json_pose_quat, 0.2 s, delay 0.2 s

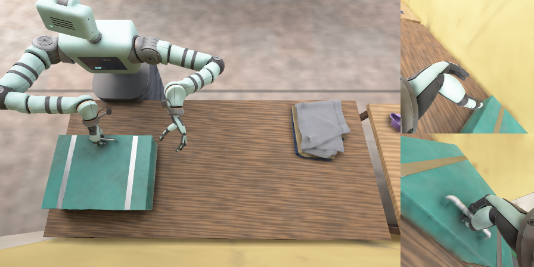R 474 6 153, 0 0 -100, 100 0 0, 0, tips 11 41 101, 18 44 104, 2 41 102. L 534 350 312, 74 -57 -35, -51 -82 24, 63, tips 13 -2 105, 18 -77 105, 3 -78 105. Base. Camera 778 482 1135, -33 -1 -94, -1 100 -1
{"right": {"position": [0.474, 0.006, 0.153], "rotation": [0.002, -0.708, -0.706, 0.001], "gripper": 0.000, "thumb": [0.011, 0.041, 0.101], "index": [0.018, 0.044, 0.104], "middle": [0.002, 0.041, 0.102]}, "left": {"position": [0.534, 0.350, 0.312], "rotation": [0.252, 0.807, -0.159, 0.510], "gripper": 0.063, "thumb": [0.013, -0.002, 0.105], "index": [0.018, -0.077, 0.105], "middle": [0.003, -0.078, 0.105]}, "base": [0.000, 0.000, 0.000]}

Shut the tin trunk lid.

{"right": {"position": [0.474, 0.006, 0.155], "gripper": 0.043, "thumb": [0.013, 0.010, 0.104], "index": [0.018, 0.067, 0.105], "middle": [0.003, 0.066, 0.105]}, "left": {"position": [0.534, 0.349, 0.312], "index": [0.017, -0.077, 0.106]}}
